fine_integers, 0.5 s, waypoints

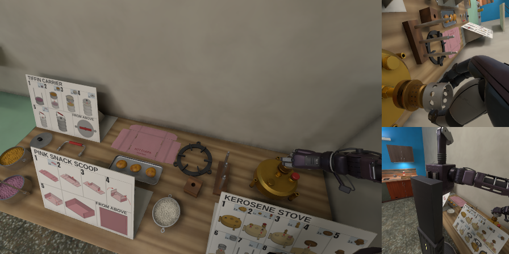R 405 -411 214, 53 -9 -84, 16 99 -1, 37, tips 12 16 104, 20 65 105, 5 65 105, -8 36 47, -18 36 43. Base. Camera 125 -11 817, 62 -5 -78, -8 -100 0
40505,-41144,21418,2086,25692,-681,3650,1249,1584,10442,1983,6517,10512,499,6473,10506,-844,3593,4730,-1833,3552,4294,0,0,0

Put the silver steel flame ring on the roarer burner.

40456,-41129,20087,2090,25697,-683,2170,1380,2701,10242,1942,5842,10424,497,5977,10408,-862,3534,4695,-1788,3507,4296,-3,3,0
